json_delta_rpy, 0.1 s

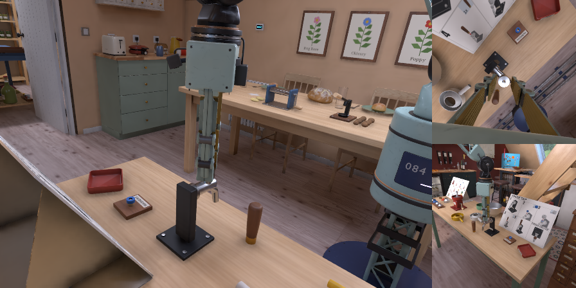R 830 -310 165, 0 0 -100, -81 -59 0, 45. Camera 1210 48 421, -69 -62 -37, -68 73 7

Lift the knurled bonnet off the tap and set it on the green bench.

{"arm": {"rotation": {"roll": 0.0, "pitch": 0.0, "yaw": -1.2}, "grip": 0.26}}
